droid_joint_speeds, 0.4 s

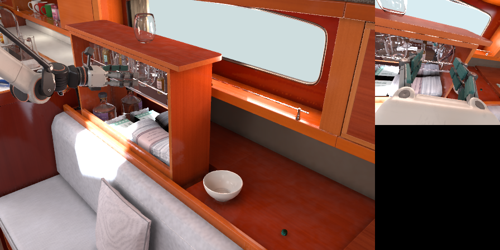R joints 19 28 137 -73 35 -103, 719 -375 446, 61 -78 -17, -79 -61 -2, 79. Torso joints 245. Camera -475 -679 867, 89 7 -46, 8 -100 0

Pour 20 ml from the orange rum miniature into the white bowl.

[0.00, 0.35, 0.11, -0.09, -0.27, -0.02, 0.36, 0.000]
